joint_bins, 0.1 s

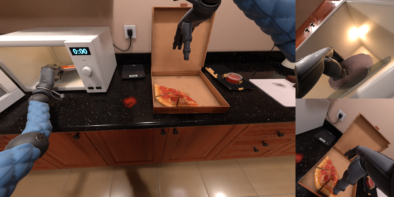R joints 110 31 -65 93 70 -102 55, 577 -153 1186, 0 0 -100, 100 0 0, 96, tips 17 -13 122, 29 106 124, 6 107 125, -18 107 121. L joints 60 16 34 38 109 -41 -124, 794 496 1011, 97 2 -23, -23 6 -97, 0, tips 17 -39 123, 24 -54 124, 6 -52 124, -13 -53 120. Torso joints 309. Camera 161 -3 1318, 75 -4 -66, -5 -100 0

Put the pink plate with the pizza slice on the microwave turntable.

128 128 128 128 128 128 128 255 128 128 128 128 128 128 128 128 128 128 128 128 124 129 121 135 121 137 145 1 128 128 128 128 128 128 128 128 128 128 128 128 128
